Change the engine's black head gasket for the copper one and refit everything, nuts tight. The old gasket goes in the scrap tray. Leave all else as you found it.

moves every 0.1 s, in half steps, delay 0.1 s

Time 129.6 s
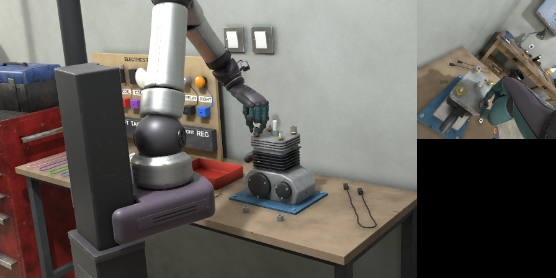C516 R522613667500600500586500448004t516532624i516559625m506544571r490540563l479539556e472511610

R499498496502356499500m500500497r500500497l500500498
R497498497502366499500t501518494i503484494m500500497l500500498
R499498496502384499500m500500497r500501497l500500498
R499498496502402499500
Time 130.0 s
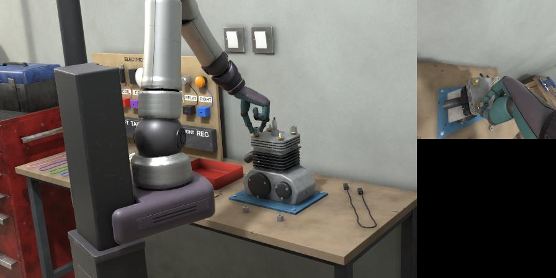C516 R522612668500600499597501524004t516533624i516559625m507544567r490540560l479540554e470505594

R499498496502416499500t501516494i502485494m500500497r500501498l500501498
R499498496502426499500t501515495r499501498
R501498496502434499500t501514496i502485495m500501498
R501498498502438499500t501515495i503482494r499501499l500501499
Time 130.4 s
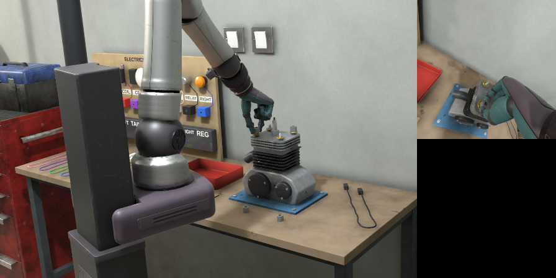C516 R522612667500600499573501568004t515534624i516560625m507544564r490542557l479541551e471504587

R501498498501440502500e561506465
R501500498501440502500
R501500498501434502500t501513495i503485494r500501499e586518457
R501500498502426501500t500512496i502486495
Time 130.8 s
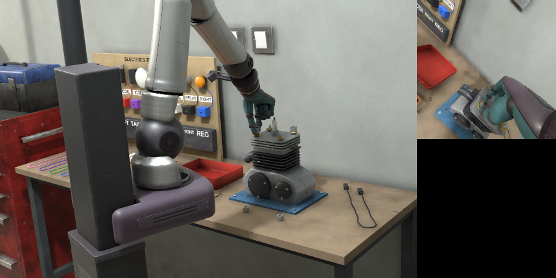C516 R522612667501600499546501589004t516534624i516560625m507545563r490542556l478542551e479505582

R499498498503418503500t500511497i502487496
R499496498503402503500t501514495i503484494
R499496498503384503500t501517494i503482493e658582448
R499496498501368504500t501516494
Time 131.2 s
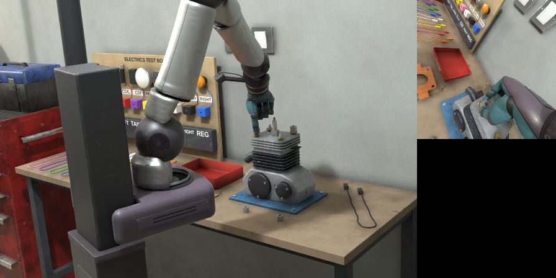C516 R522613668501600499505501600005t515533624i516560625m507545563r490543556l478542551e496510573

R499496498501360504500t502517494
R501496498501356502500i503482493
R501498498502356501500t501518494
R499498498501356502500
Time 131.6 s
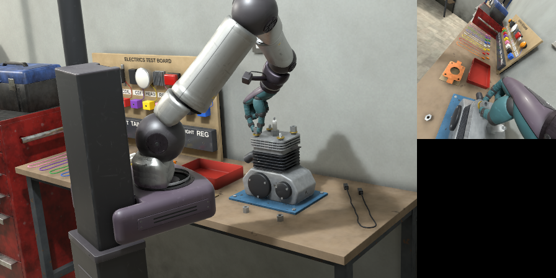C516 R522612668500600499437501577005t515533624i516559625m507545563r490543556l478542550e520526571

R499498498501358502500
R499498498498388501500
R499498498498432501500
hold
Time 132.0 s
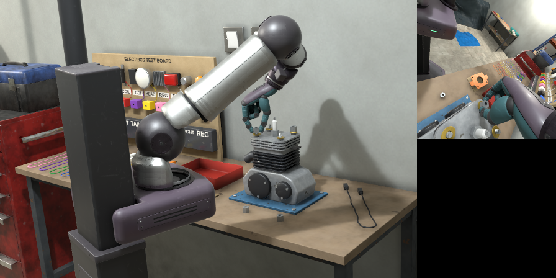C516 R522612668500600501401500512004t515533624i516559625m507545563r490543556l478542550e532540584

hold
R499498498500498500500
hold
hold
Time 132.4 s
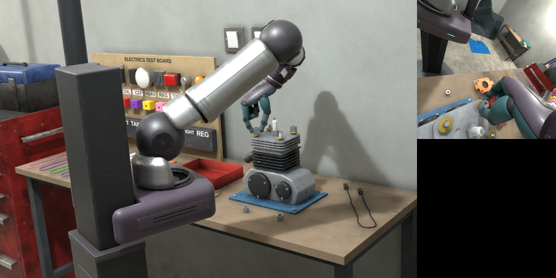C516 R522612667500600500400500499004t515533624i516559625m507545563r490543556l478542550e533542587

Rt501511497i502489496
R499498498500502500500t500503499i500497499
R499498498500508500500t500498500i500501500
R499498498500520500500t500496500i500503500
R499498498500558500500t500494500i500505500m500500501r500499501l500500501
R499498498500598500500t500495500i500506500m500498504r500498504l500498504
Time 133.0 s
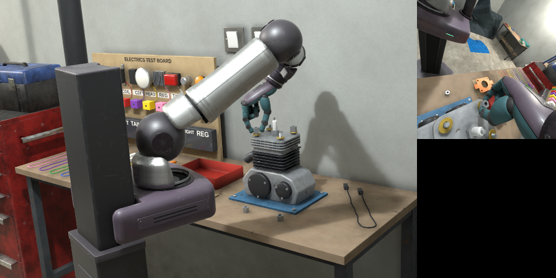C516 R522612668500600500400500502008t515531624i516562625m507545563r490543556l478542550e533542587

R499498496500632500500m500497506r500497505l500499503
R499498496502646499500m500500506r500499506l500499504
R501498496502652499500m500500506
R501500498502654499500m500501505r500500502l501498504
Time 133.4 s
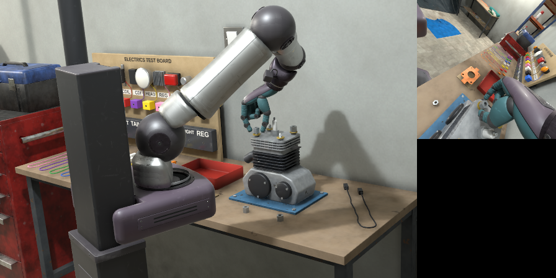C516 R522612668500600499419501558014t515526624i516568625m507543568r490540561l478541554e526531574

R501500498500654500500m500499503r500500502
R499502496500650500500m499500502r500500502l501499503
R501500496502626499500r500500502
R501496496503598497500r500500502
